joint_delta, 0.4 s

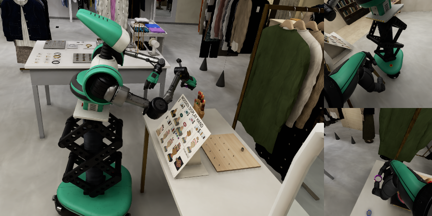R joints 73 5 -58 82 43 -69 65, 569 170 228, -8 50 -86, 99 15 0, 11, tips 18 29 106, 18 65 107, 6 44 66, -10 42 59, -21 40 54. L joints 45 81 -46 103 118 -101 -83, 311 354 122, -32 13 -94, 36 93 0, 26, tips 17 -18 106, 16 -75 108, 6 -43 74, -10 -40 66, -22 -39 59. Torso joints 231. Base. Camera 144 -1399 937, 15 86 -48, 99 -12 10

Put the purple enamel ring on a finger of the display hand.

R534554589430731490183497t500502499i500497499m500500501r500499501l500500500 L500500500500500500500501t500500500m500500499r500500500l500500500 B500500500
